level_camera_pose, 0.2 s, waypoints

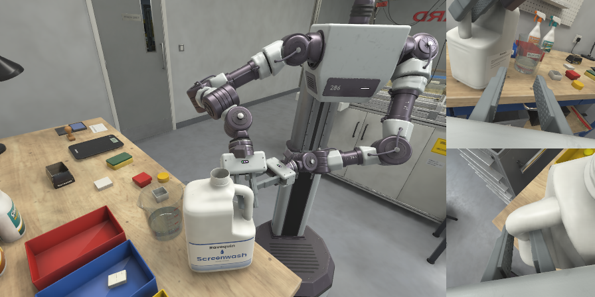R 72 383 386, 12 71 -70, -99 1 -16, 23. L 98 428 551, -89 6 -46, -46 0 89, 44. Camera 552, 1 49 87, 100 -3 0
R518596346512571430401501484023 L524607388411506454454500589044

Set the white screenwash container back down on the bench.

R518597347511570430401500484013 L525607388411506454454500589044
